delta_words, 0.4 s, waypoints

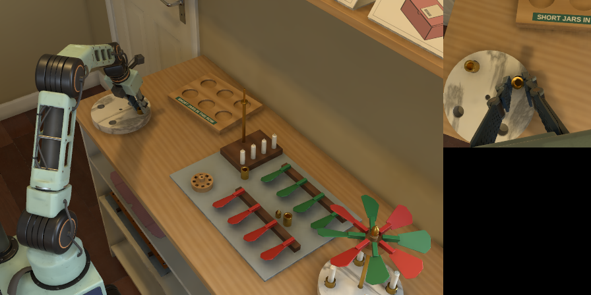R -288 1103 1447, 18 92 34, 90 -1 -44, 23. Base. Camera 2019, -1 67 75, 100 2 0

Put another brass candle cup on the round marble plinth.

R left 1 near 1 tipaway 0 open 14 B499500500
